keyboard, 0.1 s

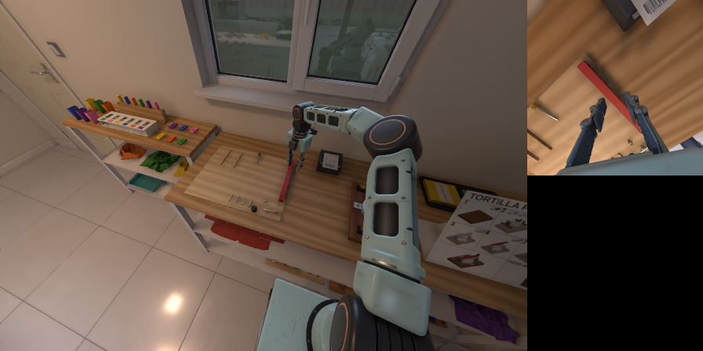R 151 618 616, -1 100 0, 73 0 -69, 42. Base. Camera 729, 0 75 66, 100 0 0

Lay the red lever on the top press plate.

> a4 f6 w1 q6
